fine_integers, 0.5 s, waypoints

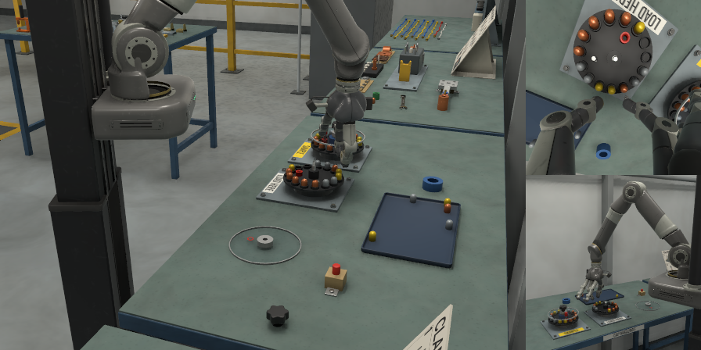R 545 82 104, -1 5 -100, -9 99 5, 32, tips 0 -29 176, 30 123 159, 0 26 178, -30 124 158. Base. Camera 316 -1314 666, 1 91 -41, 100 -2 0
54512,8248,10450,1412,-31336,-852,3214,0,-2911,17599,3034,12255,15853,0,2633,17760,-3034,12381,15771,0,0,0

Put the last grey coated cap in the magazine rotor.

67680,-4980,9518,-2873,-31355,-794,3246,0,-2885,17624,3034,12452,15665,0,2563,17753,-3034,12407,15735,-2,4,1
